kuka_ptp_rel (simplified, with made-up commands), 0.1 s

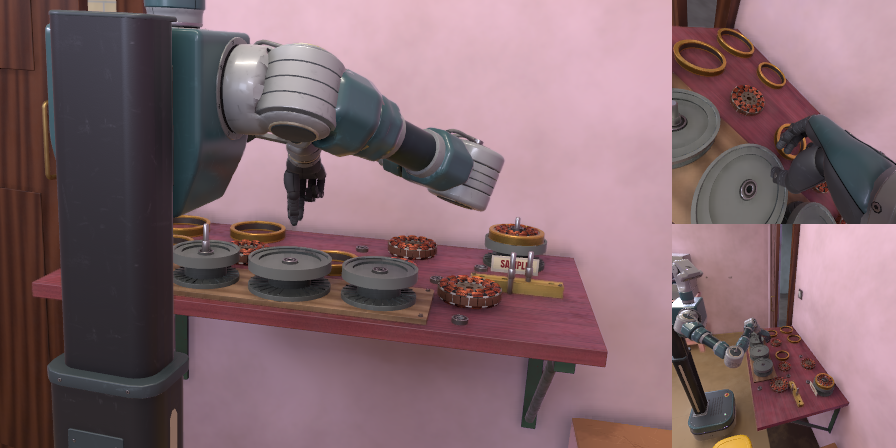R joints 63 37 -72 115 40 -80 59, 525 -16 145, 0 1 -100, 97 25 0, 27, tips 15 26 124, 23 68 125, 6 68 125, -10 40 66, -22 39 60. Torso joints 736. Base. Camera -814 -447 478, 94 24 -24, 26 -96 4

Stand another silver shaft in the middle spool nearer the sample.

PTP_REL {A1 -0.65, A2 2.81, A3 1.03, A4 -0.41, A5 0.59, A6 1.34, A7 -0.79}
GRIP(27.5)
